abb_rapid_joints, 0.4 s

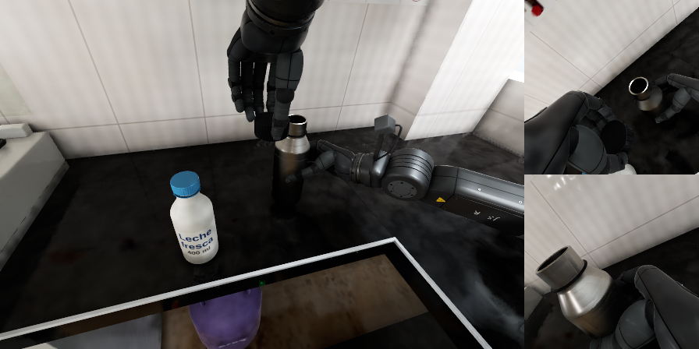R joints 91 79 -84 121 -107 18 -87, 515 -200 116, 23 90 -37, 97 -24 0, 64, tips 15 2 125, 21 80 125, 4 81 125, -12 82 121, -27 78 109. L joints 140 -1 -86 80 96 -93 79, 425 -123 271, 0 0 -100, -100 5 0, 42, tips 14 -18 124, 22 -76 126, 4 -75 126, -12 -68 122, -27 -71 109. Torso joints 210. Camera 143 -27 407, 75 -23 -62, -26 -96 3
T_ROB_R: MoveAbsJ [90.7,78.9,-84.4,120.9,-107.4,17.7,-87.1], vmax, fine, tool0;
T_ROB_R: g_MoveTo 63.6;
T_ROB_R: Set_thumb [15.3,2.0,125.1];
T_ROB_R: Set_index [20.9,80.2,125.1];
T_ROB_R: Set_middle [3.9,81.0,125.1];
T_ROB_R: Set_ring [-12.3,81.8,121.3];
T_ROB_R: Set_little [-27.5,77.7,109.0];
T_ROB_L: MoveAbsJ [140.1,-1.4,-86.1,79.6,95.5,-93.0,79.1], vmax, fine, tool0;
T_ROB_L: g_MoveTo 42.1;
T_ROB_L: Set_thumb [14.3,-18.1,124.3];
T_ROB_L: Set_index [21.7,-75.8,125.6];
T_ROB_L: Set_middle [3.6,-74.7,125.5];
T_ROB_L: Set_ring [-12.4,-68.1,121.7];
T_ROB_L: Set_little [-27.3,-71.2,109.5];
Set_torso [209.8];

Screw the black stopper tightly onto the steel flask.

T_ROB_R: MoveAbsJ [86.8,75.9,-81.3,129.1,-119.6,19.6,-75.3], vmax, fine, tool0;
T_ROB_R: g_MoveTo 49.1;
T_ROB_R: Set_thumb [15.3,33.0,122.1];
T_ROB_R: Set_index [20.1,62.7,122.2];
T_ROB_R: Set_middle [4.2,71.9,123.4];
T_ROB_R: Set_ring [-13.3,77.8,121.3];
T_ROB_R: Set_little [-27.4,77.9,109.0];
T_ROB_L: MoveAbsJ [139.1,-1.5,-87.2,79.8,94.7,-92.8,80.5], vmax, fine, tool0;
T_ROB_L: g_MoveTo 27.0;
T_ROB_L: Set_thumb [16.1,-40.1,119.5];
T_ROB_L: Set_index [20.9,-62.9,123.4];
T_ROB_L: Set_middle [3.8,-64.9,122.6];
T_ROB_L: Set_little [-27.2,-71.0,109.5];
